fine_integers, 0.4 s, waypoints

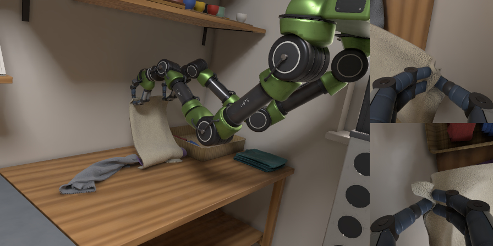R 809 -43 269, 49 1 -87, -87 6 -48, 0, tips 0 -7 142, 12 9 145, -12 8 144. L 812 137 258, 49 0 -87, 87 10 48, 1, tips 0 9 143, 12 -8 144, -12 -9 144. Base. Camera -286 1083 533, 63 -74 -23, -74 -66 13
80905,-4332,26940,-18774,19812,-4811,0,0,-736,14192,1152,901,14456,-1152,805,14425,81188,13662,25831,18250,20216,4718,114,0,942,14270,1152,-813,14355,-1152,-950,14400,0,0,0

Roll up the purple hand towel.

82748,-4286,26940,-18527,19595,-5187,0,0,926,13268,1151,-492,13783,-1152,-617,13813,83307,13552,26331,18234,20172,4821,0,0,-930,13313,1152,374,13871,-1151,562,13739,-2,39,2
